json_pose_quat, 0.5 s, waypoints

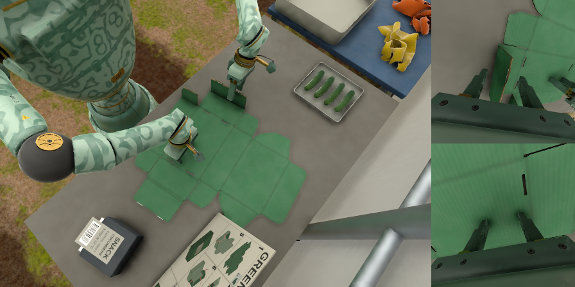R 475 -80 15, 0 0 -100, 0 -100 0, 59. L 510 184 77, 1 -32 -95, 0 -95 32, 60. Base. Camera 709 -260 813, -19 31 -93, 84 54 1
{"right": {"position": [0.475, -0.080, 0.015], "rotation": [0.001, 1.000, 0.000, 0.002], "gripper": 0.059}, "left": {"position": [0.510, 0.184, 0.077], "rotation": [0.162, 0.987, 0.003, 0.005], "gripper": 0.060}, "base": [0.000, 0.000, 0.000]}

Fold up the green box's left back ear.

{"right": {"position": [0.474, -0.080, 0.008], "rotation": [0.000, 1.000, 0.000, -0.001], "gripper": 0.060}, "left": {"position": [0.591, 0.168, 0.062], "rotation": [0.046, 0.999, 0.001, 0.004]}}
